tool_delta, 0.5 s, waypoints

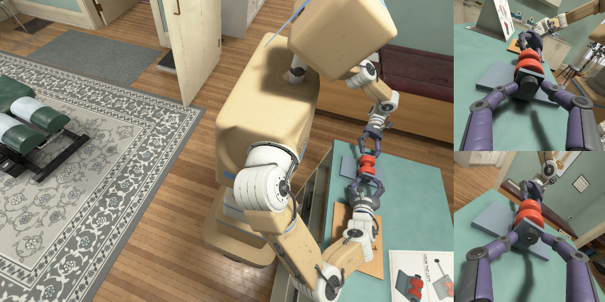R 561 746 376, 49 19 85, 76 -56 -32, 36, tips 0 -26 146, 0 26 147. L 615 747 507, -45 19 -87, -85 -38 35, 35, tips 0 26 146, 0 -26 146. Base. Camera 1656, 2 82 57, 100 -2 0

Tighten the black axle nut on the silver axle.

R500499500491501462499t500500500i500500500 L501500499491498462501t500500500i500500500 B500500500
